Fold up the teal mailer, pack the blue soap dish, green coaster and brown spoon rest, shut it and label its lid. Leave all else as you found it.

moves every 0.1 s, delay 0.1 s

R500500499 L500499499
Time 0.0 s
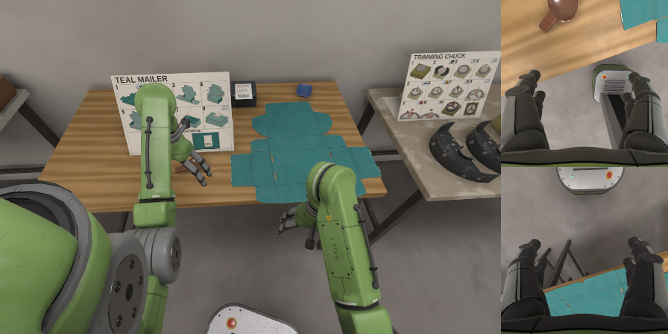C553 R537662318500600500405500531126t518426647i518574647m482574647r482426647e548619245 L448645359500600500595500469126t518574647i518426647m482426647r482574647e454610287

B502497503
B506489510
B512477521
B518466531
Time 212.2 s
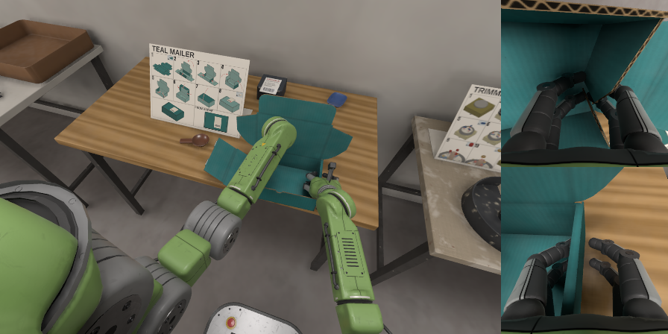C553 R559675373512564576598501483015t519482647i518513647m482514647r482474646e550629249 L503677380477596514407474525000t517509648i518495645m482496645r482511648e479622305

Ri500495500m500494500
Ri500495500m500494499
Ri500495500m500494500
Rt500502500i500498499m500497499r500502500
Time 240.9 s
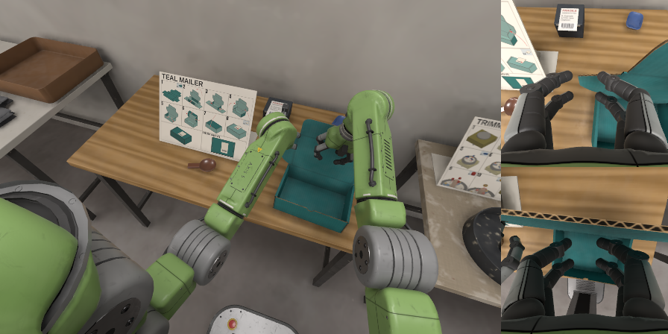C553 R561647377495596529596512475036t519474647i518526647m482526647r482474647e555601284 L524648396517575565596503472036t519526646i518474646m482474646r482526647e473621292

B503502500
B503502500
B502502501
B503501501
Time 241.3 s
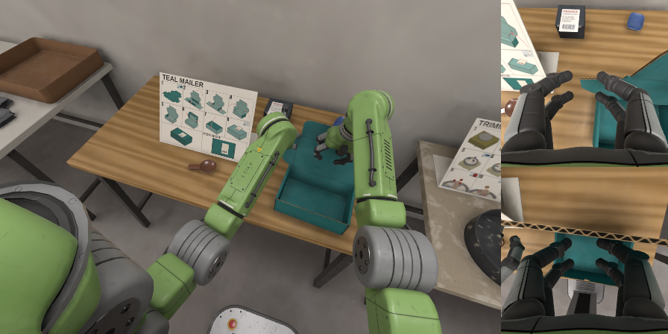C553 R561647377495596529596512475036t519474647i518526647m482526647r482474647e555601284 L524648396517575565596503472035t519526646i518474646m482474646r482526647e473621292

B502501500
B502501500
hold
hold
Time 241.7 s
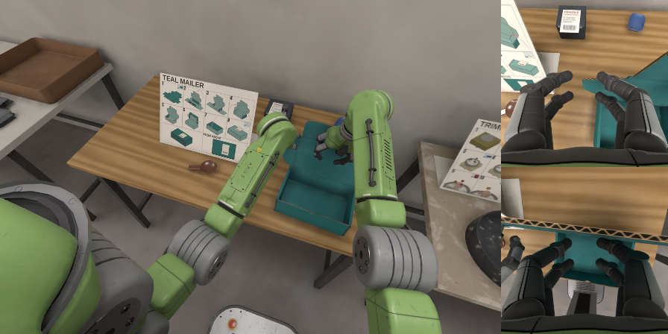C553 R561647377495596529596512475036t519474647i518526647m482526647r482474647e555601284 L524648396516575565596503472035t519526646i518474646m482474646r482526647e473621292

B501500500
hold
hold
B501501500
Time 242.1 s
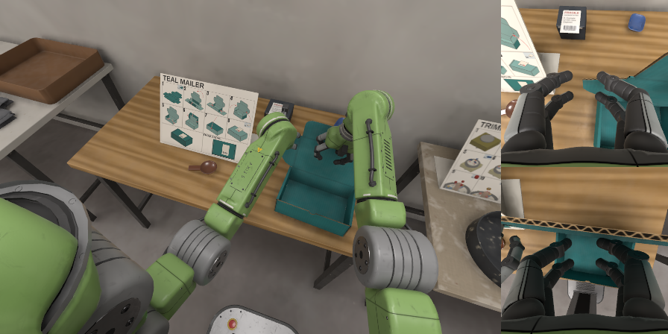C553 R561647377495596529596512475036t519474647i518526647m482526647r482474647e555601284 L524648396517575565596503472035t519526646i518474646m482474646r482526647e473621292

B502502501
B504503501
B505503501
B507504501
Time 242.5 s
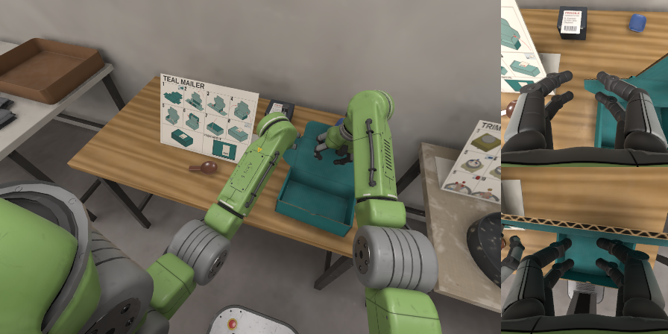C553 R561647377495596529596512475036t519474647i518526647m482526647r482474647e555601284 L524648396516574565596503472035t519526646i518474646m482474646r482526647e473621293

B508504501
B509504501
B509505502
B509505502
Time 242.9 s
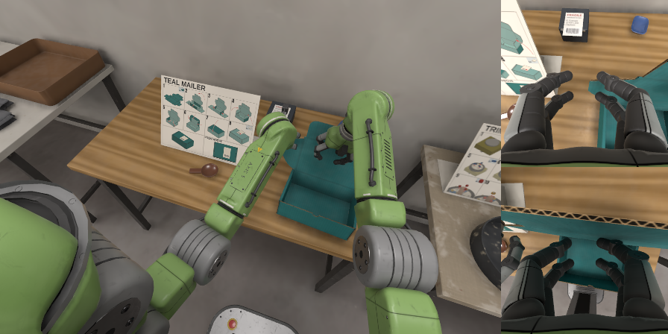C553 R561647377495596529596512475036t519474647i518526647m482526647r482474647e555601284 L524648396516575565596503472035t519526646i518474646m482474646r482526647e473621293

B509505502
B509505502
B508505501
B507504501
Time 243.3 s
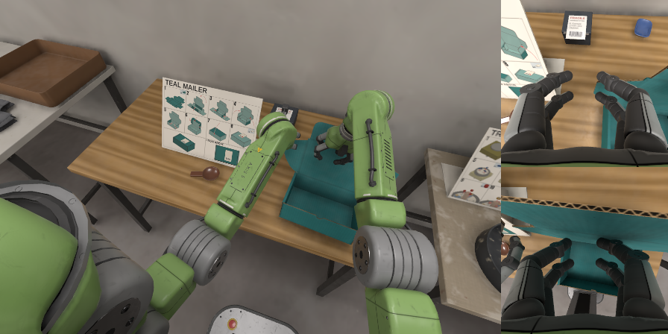C553 R561647377495596529596512475036t519474647i518526647m482526647r482474647e555601284 L524648396517575565596503472035t519526646i518474646m482474646r482526647e473621293

B507504501
B506504501
B505503501
hold
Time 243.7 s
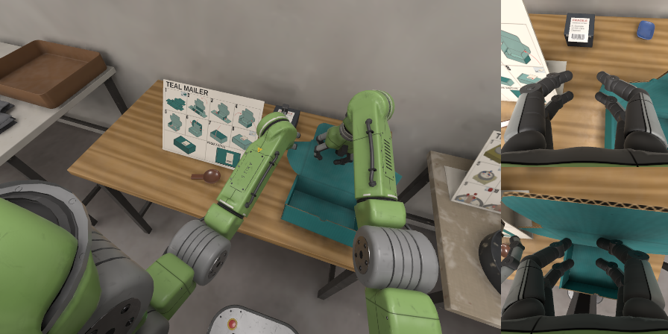C553 R561647377495596529596512475036t519474647i518526647m482526647r482474647e555601284 L524648396517575565596503472035t519526646i518474646m482474646r482526647e473621292

B502501500
hold
B501501500
B502501501
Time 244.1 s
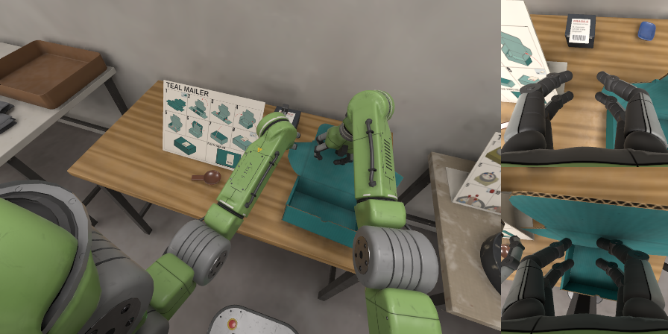C553 R561647377495596529596512475036t519474647i518526647m482526647r482474647e555601284 L524648396517575565596503472035t519526646i518474646m482474646r482526647e473621292

B504502501
B506503501
B507504501
B508504502
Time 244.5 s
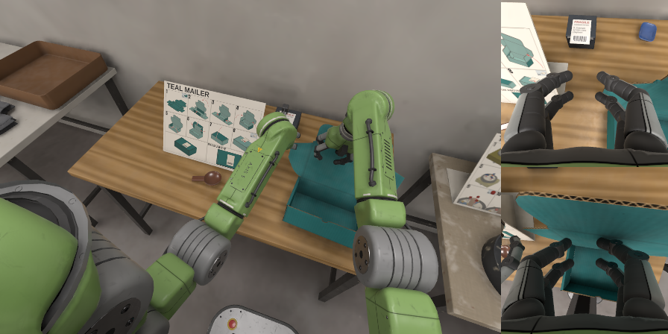C553 R561647378495596529596512475036t519474647i518526647m482526647r482474647e555601285 L524648396516575565596503472035t519526646i518474646m482474646r482526647e473621293

B508505502
B508505502
B509505501
B509505501
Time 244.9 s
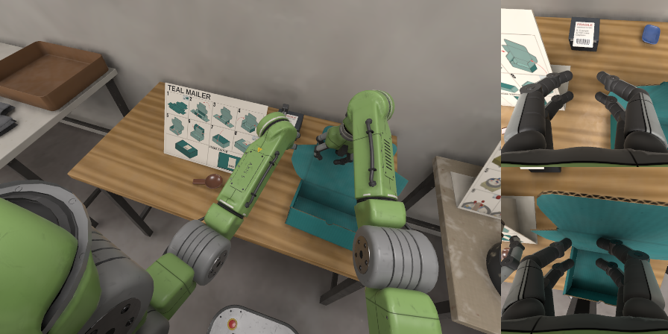C553 R561647377495596529596512475036t519474647i518526647m482526647r482474647e555601284 L524648396517575565596503472035t519526646i518474646m482474646r482526647e473621293

B509505501
B509505502
B508504502
B507504501
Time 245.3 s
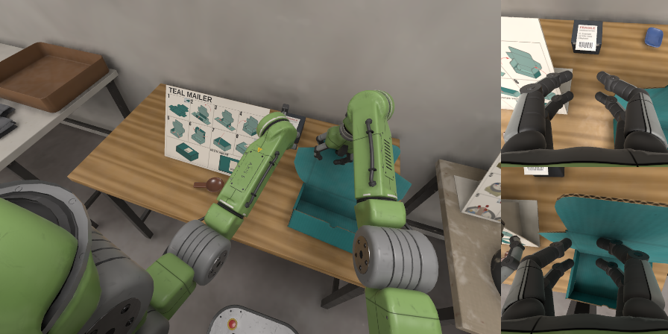C553 R561647377495596529596512475036t519474647i518526647m482526647r482474647e555601284 L524648396516575565596503472035t519526646i518474646m482474646r482526647e473621292

B506504501
B505503501
B504502501
hold
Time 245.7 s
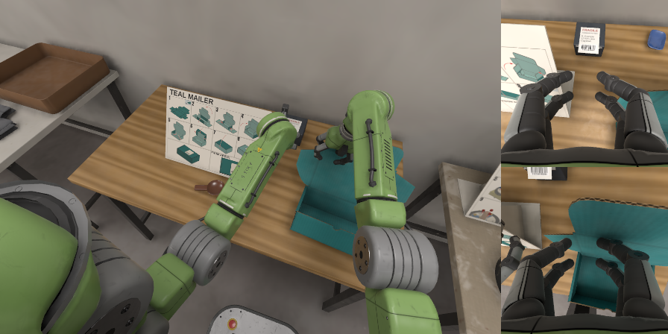C553 R561647377496596529596512475036t519474647i518526647m482526647r482474647e555601284 L524648396517575565596503472035t519526646i518474646m482474646r482526647e473621292

hold
B501500500
B502501500
B504502501
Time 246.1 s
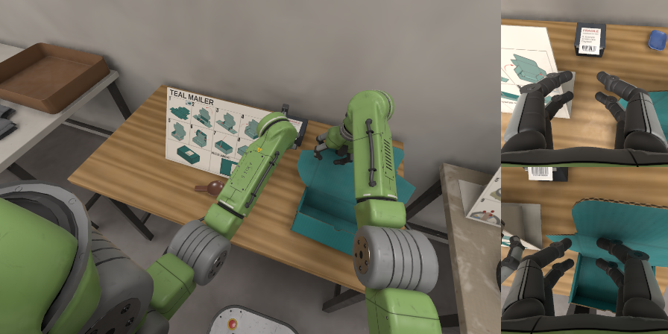C553 R561647377495596529596512475036t519474647i518526647m482526647r482474647e555601284 L524648396517574565596503472035t519526646i518474646m482474646r482526647e473621292

B505503501
B506504501
B507504501
B508504502
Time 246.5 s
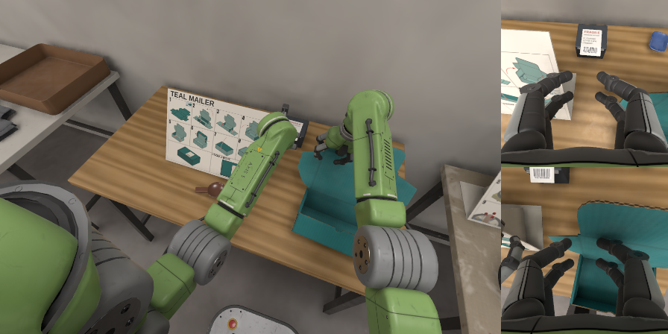C553 R561647377495596529596512475036t519474647i518526647m482526647r482474647e555601284 L524648396516575565596503472035t519526646i518474646m482474646r482526647e473621293

B509505502
B509505501
B509505501
B509505502
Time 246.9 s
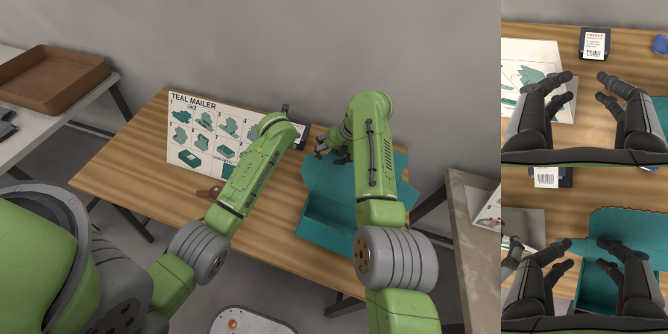C553 R561647377495596529596512475036t519474647i518526647m482526647r482474647e555601284 L524648396517575565596503472035t519526646i518474646m482474646r482526647e473621293

B509505502
B508505502
Li500498501 B507505501
B507504501
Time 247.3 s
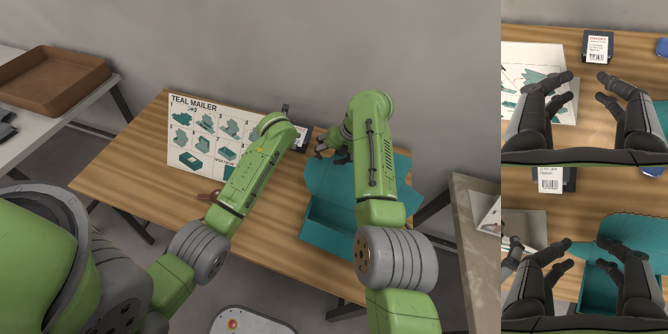C553 R561647377495596529596512475036t519474647i518526647m482526647r482474647e554601284 L524648396516575565596503472034t519526646i518476646m482474646r482526647e473621292

B506503501
B504502501
Li500498500 B503502500
hold
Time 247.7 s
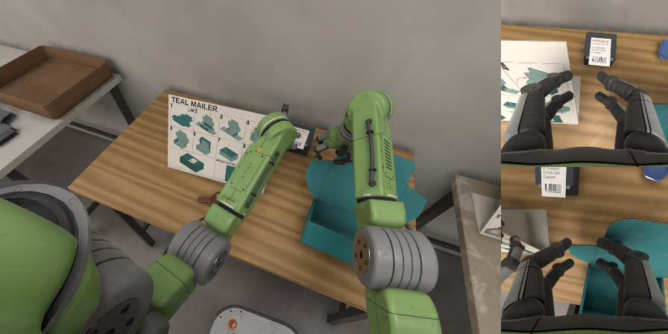C553 R561647377496596528596512475036t519474647i518526647m482526647r482474647e555601283 L524648396516575565596503472035t519526646i518474647m482474646r482526647e473621292

hold
B501500501
B503501501
Li500501500 B505502501
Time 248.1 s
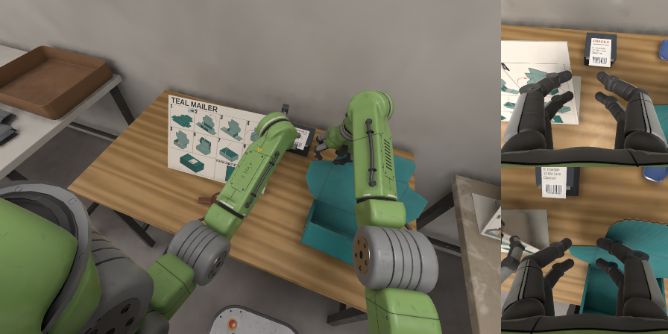C553 R561647377495596529596512475036t519474647i518526647m482526647r482474647e555601284 L524648396516574565596503472037t519526646i518473647m482474646r482526647e473621293

B506503501
B506504501
B507505501
B508505502
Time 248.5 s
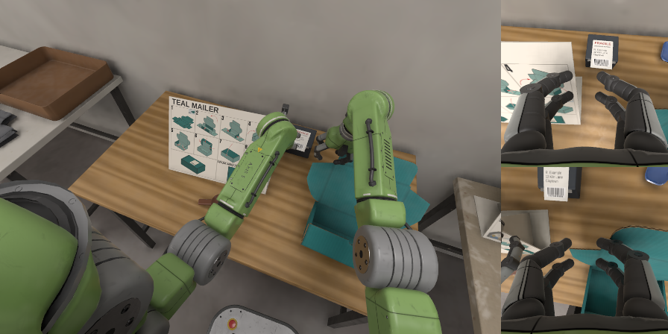C553 R561647377495596529596512475036t519474647i518526647m482526647r482474647e554601284 L523648396516575565596503472035t519526646i518475646m482474646r482526647e473621293

B509505502
B509505502
B510505501
Li500499501 B509505501
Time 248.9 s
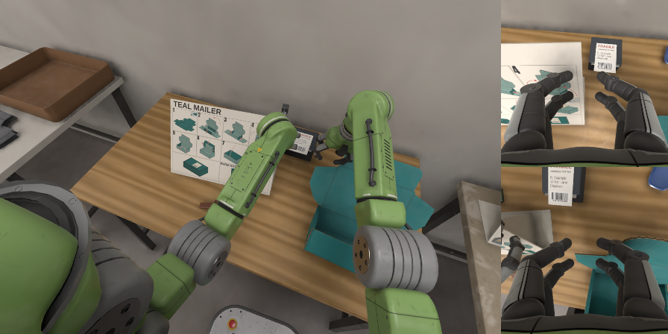C553 R561647377495596529596512475036t519474647i518526647m482526647r482474647e555601284 L524648396516574565596503472035t519526646i518475646m482474646r482526647e473621293

Li500498501 B509505501
B508505502
B507504502
B506503501
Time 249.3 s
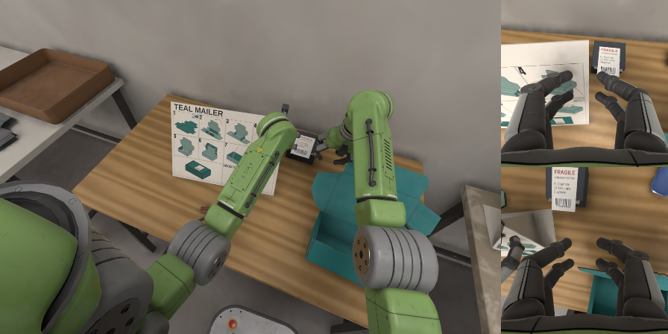C553 R561647377495596529596512475036t519474647i518526647m482526647r482474647e555601284 L524648396516575565596503472035t519526646i518474647m482474646r482526647e473621292

B505503501
B504502501
hold
hold
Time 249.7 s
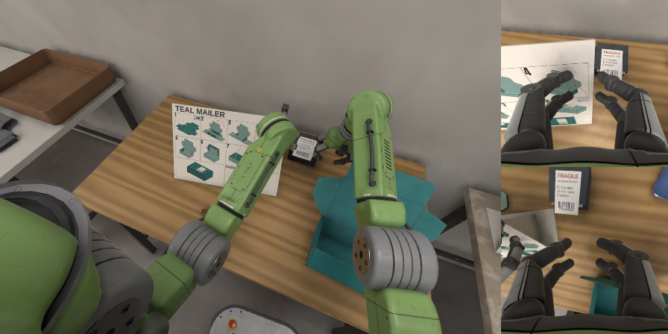C553 R561647377496596529596512475036t519474647i518526647m482526647r482474647e555601283 L524648396517575565596503472036t519526646i518474647m482474646r482526647e473621292

Li500499500 B501501500
B502502500
B504502500
Li500501499 B505502501
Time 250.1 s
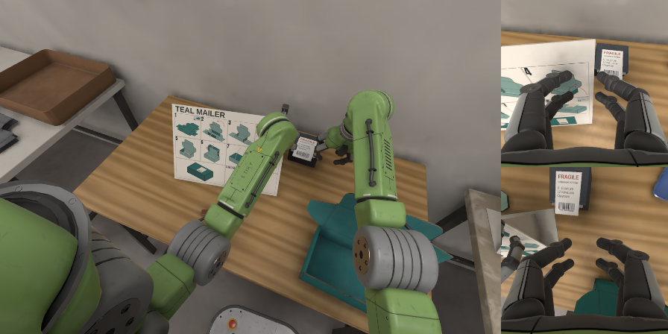C553 R561647377495596529596512475036t519474647i518526647m482526647r482474647e555601284 L523648396516574565596503472036t519526646i518473647m482474646r482526647e473621293

B506503501
B507504501
Li500499501 B508505502
Li500498501 B509505502
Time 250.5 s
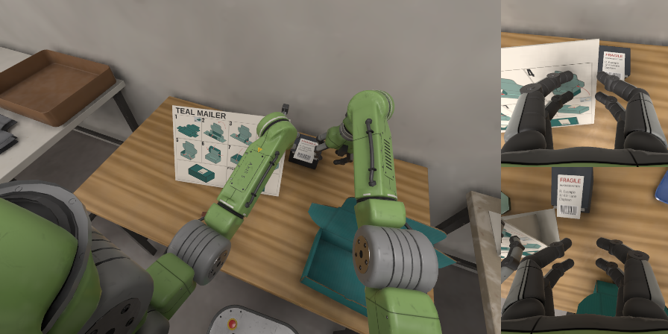C553 R561647377495596529596512475036t519474647i518526647m482526647r482474647e554601284 L524648396516575565596503472034t519526646i518475646m482474646r482526647e473621293

B509505502
Li500498501 B509505501
B509506502
Li500498501 B509505502
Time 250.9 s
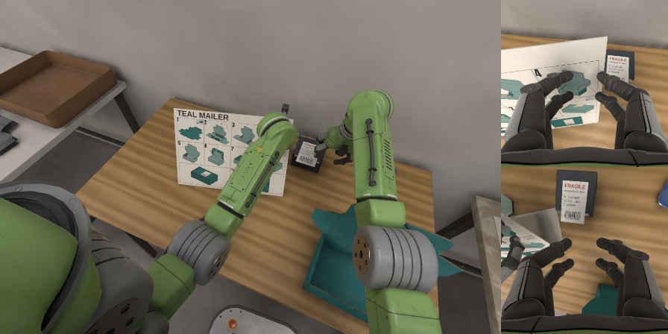C553 R561647377495596529596512475036t519474647i518526647m482526647r482474647e555601284 L524648396517575565596503472035t519526646i518475646m482474646r482526647e473621293

B508505502
Li500498500 B508504501
B507504501
Li500497500 B505503501
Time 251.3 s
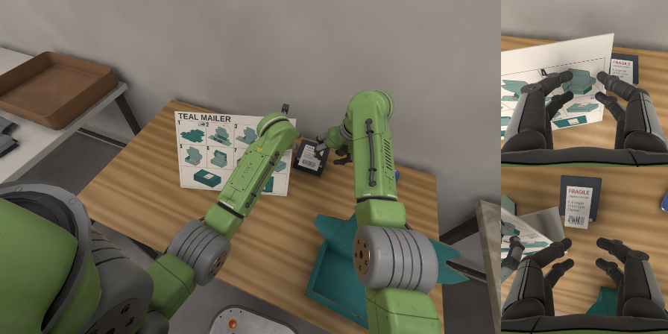C553 R561647377496596529596512475036t519474647i518526647m482526647r482474647e555601284 L524648396517574565596503472035t519526646i518475647m482474646r482526647e473621292

B504502501
hold
hold
Li500498501 B501501500
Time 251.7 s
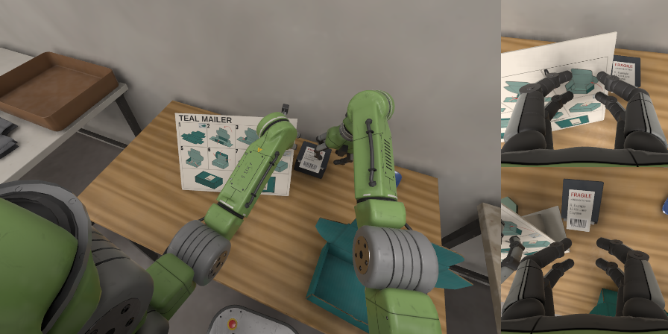C553 R561647377496596529596512475036t519474647i518526647m482526647r482474647e555601283 L524648396517574565596503472036t519526646i518473646m482474646r482526647e473621292

B502501500
B503502500
B504503501
Li500499500 B506504501
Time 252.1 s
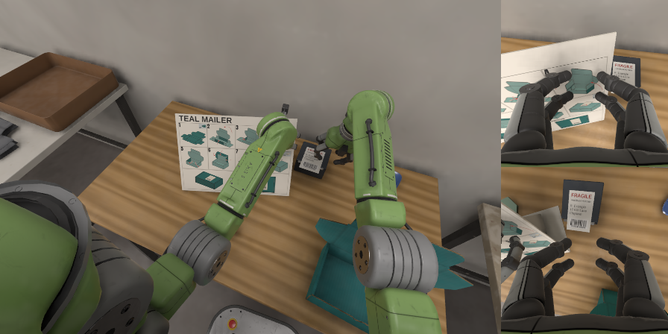C553 R561647378495596529596512475036t519474647i518526647m482526647r482474647e554601284 L524648396516574565596503472036t519526646i518473647m482474646r482526647e473621293

Li500499500 B507504501
B508504501
Li500499501 B509504502
B509505502
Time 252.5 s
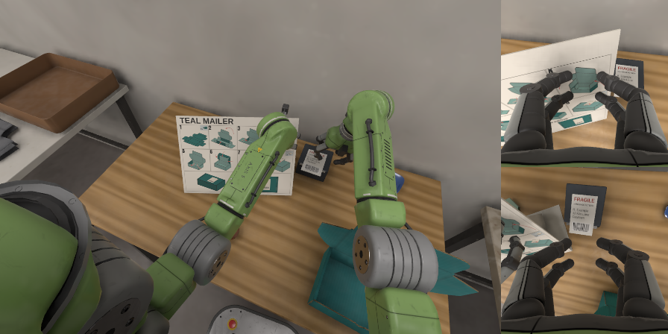C553 R561647377495596529596512475036t519474647i518526647m482526647r482474647e555601284 L524648396516574565596503472035t519526646i518474646m482474646r482526647e473621293

B509505502
B509505501
B509505502
Li500497500 B508505502
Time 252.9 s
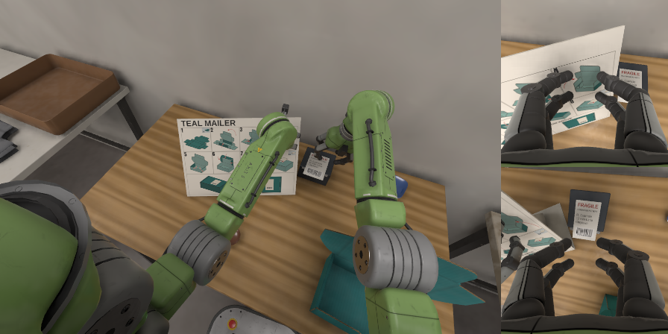C553 R561647377495596529596512475036t519474647i518526647m482526647r482474647e555601284 L524648396516574565596503472035t519526646i518475647m482474646r482526647e473621293

B508504501
B507504501
B506504501
B504503501
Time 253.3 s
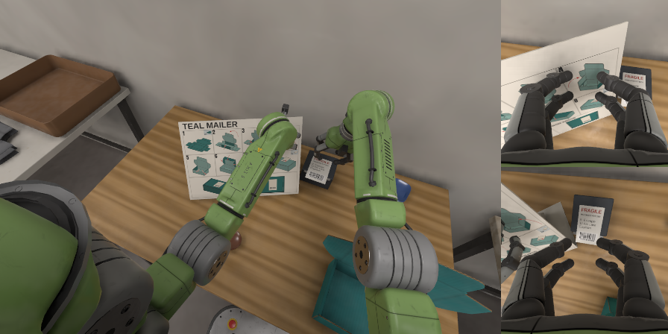C553 R561647377495596529596512475036t519474647i518526647m482526647r482474647e555601284 L524648396516575565596503472035t519526646i518474646m482474646r482526647e473621292

B503501500
Li500497501
B501501500
B501501501
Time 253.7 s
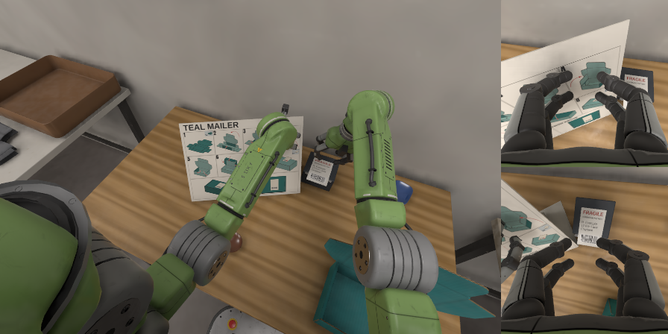C553 R561647377496596529596512475036t519474647i518526647m482526647r482474647e555601283 L524648396517574565596503472036t519526646i518474646m482474646r482526647e473621292

B503502501
B504502501
B506503501
B507504501
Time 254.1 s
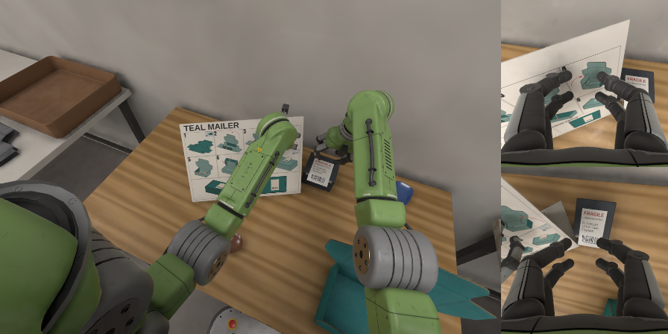C553 R561647378495596529596512475036t519474647i518526647m482526647r482474647e555601285 L524648396516574565596503472036t519526646i518474647m482474646r482526647e473621293

B508504501
B508505501
B509505502
Li500498501 B509505502
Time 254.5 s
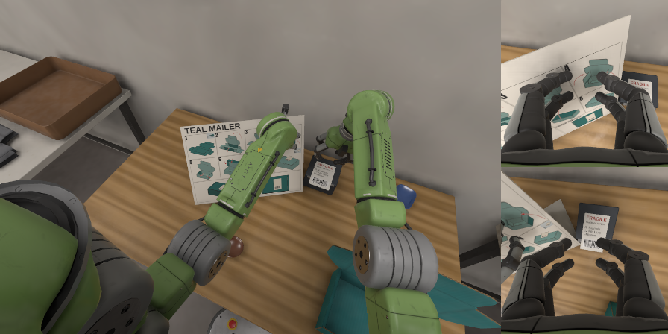C553 R561647377495596529596512475036t519474647i518526647m482526647r482474647e554601284 L523648396516575565596503472036t519526646i518474647m482474646r482526647e473621293

B509505502
B509505501
B508505501
B507504502
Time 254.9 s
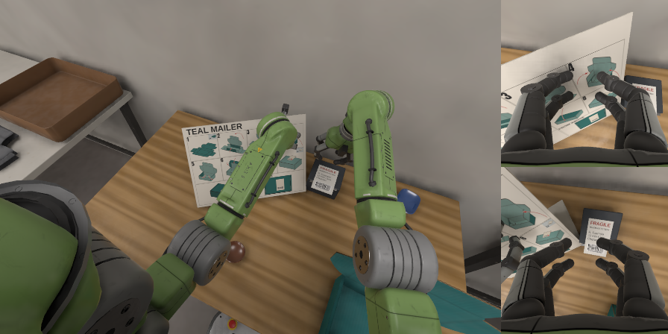C553 R561647377495596529596512475036t519474647i518526647m482526647r482474647e555601284 L524647396516574565596503472035t519526646i518475647m482474646r482526647e473621293

Li500496501 B507504502
B506503501
B505503500
hold
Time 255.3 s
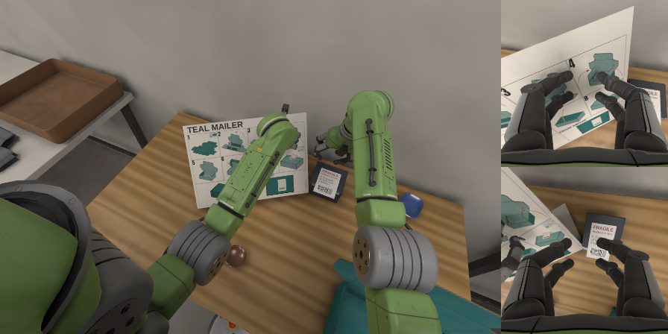C553 R561647377495596529596512475036t519474647i518526647m482526647r482474647e555601284 L524648396516574565596503472035t519526646i518475647m482474646r482526647e473621292

Li500496501
B502501501
B505503501
B509505502
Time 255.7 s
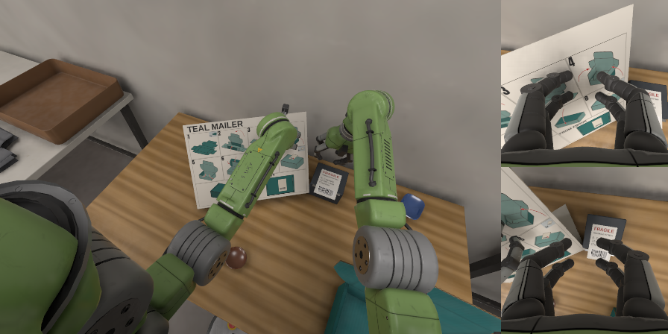C553 R561647378495596529596512475036t519474647i518526647m482526647r482474647e554601285 L523648396516574565596504472036t519526646i518474647m482474646r482526647e473621293

B511506502
B510505502
B506503501
Li500497500
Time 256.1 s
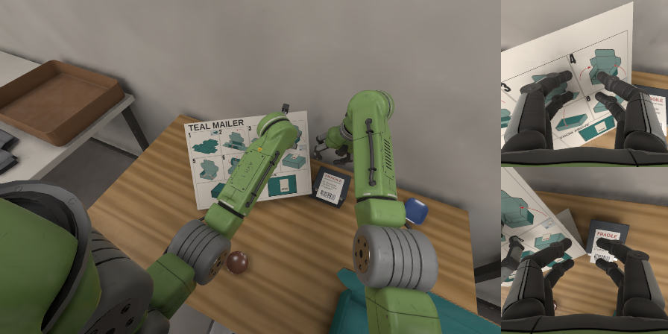C553 R561648377496596528596512475036t519474647i518526647m482526647r482474647e555601283 L524648396516575565596503472036t519526646i518473647m482474646r482526647e473621292

hold
hold
hold
Li500499500
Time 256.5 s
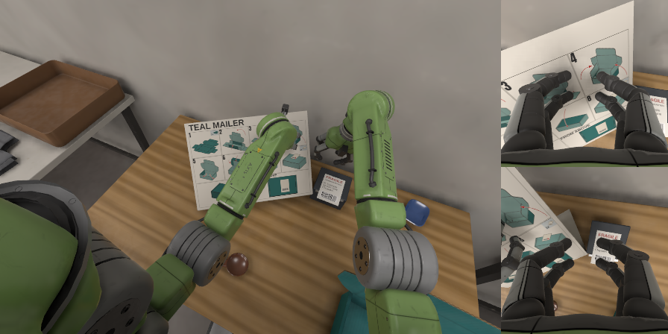C553 R561647377495596529596512475036t519474647i518526647m482526647r482474647e555601284 L523647396516574565596503472038t519526646i518472647m482474646r482526647e473621293

hold
hold
Li500500501
hold
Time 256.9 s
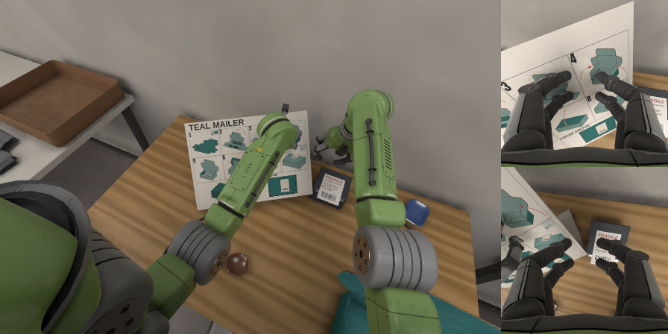C553 R561647377495596528596512475036t519474647i518526647m482526647r482474647e555601283 L524648396516574565596503472037t519526646i518473646m482474646r482526647e473621292

Li500500501
L500499499
Li500501500
hold
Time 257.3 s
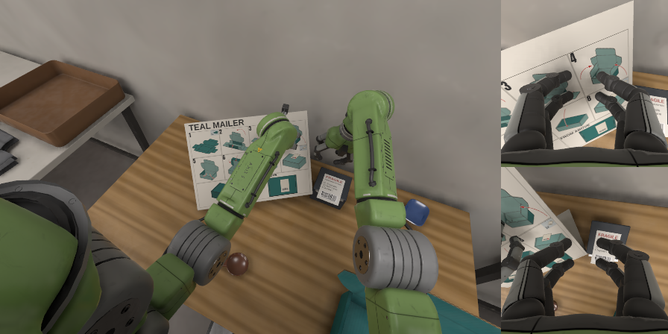C553 R561647377495596529596512475036t519474647i518526647m482526647r482474647e555601284 L524648396516574565596503472037t519526646i518473647m482474646r482526647e473621292

hold
hold
L500496496
L500493492
L501491490
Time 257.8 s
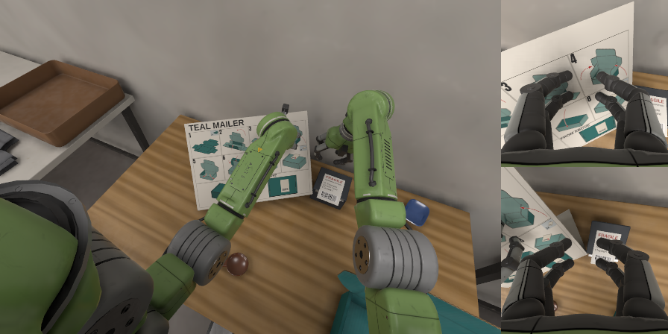C553 R561647377495596529596512475036t519474647i518526647m482526647r482474647e555601284 L524647395517574565596503472035t519526646i518474647m482474646r482526647e473620291

L501492490
L501492491
L501492491
L501489493
